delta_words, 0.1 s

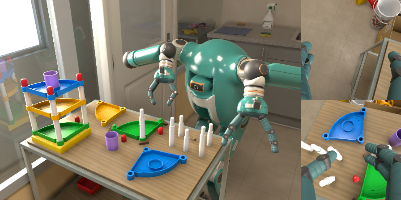R 37 544 1071, -15 75 -64, -98 -1 21, 48, tips 0 -33 145, 12 32 146, -12 32 147. L 296 519 719, -15 82 -55, -96 0 26, 126, tips 0 75 145, 12 -74 147, -12 -74 147. Base. Camera 759, -1 45 89, 100 2 0

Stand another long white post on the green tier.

R right 35 down 22 near 9 ccw 2 open 1t500501500i500500500m500499500 L right 0 B500500500
